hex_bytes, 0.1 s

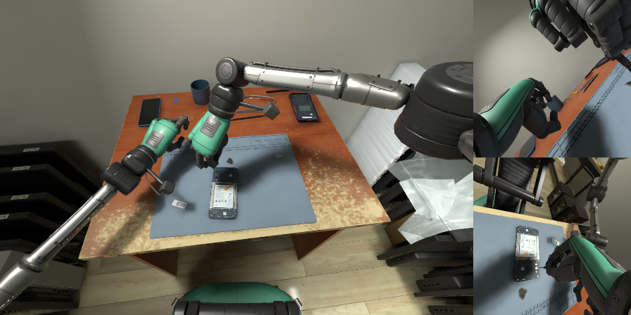R -58 416 302, -4 99 13, -56 9 -82, 0, tips 12 38 124, 21 48 122, 4 55 123, -9 33 67, -19 34 62. L -158 433 422, 26 63 73, -38 76 -52, 10, tips 17 -29 107, 18 -65 108, 6 -43 74, -10 -40 66, -21 -40 60. Base. Head 0 44. Camera 1258, 0 80 60, 100 0 0

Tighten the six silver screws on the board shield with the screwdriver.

8068097FD803803819FEC800800800800800800800800800800800800800800800800800800800800800E47800800800800800800800800800800800800800800800800800800800800
